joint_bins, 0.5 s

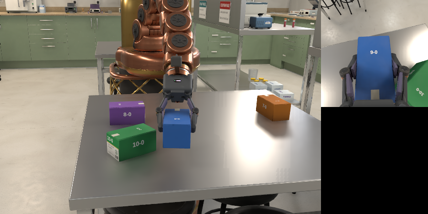R joints -19 20 17 17 75 -4 94, 856 -40 94, 73 -15 -67, -21 -98 -1, 61. Torso joints 583. Camera 1563 -190 376, -94 15 -31, 15 99 1

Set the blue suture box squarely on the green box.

115 129 122 124 190 106 132 157 128
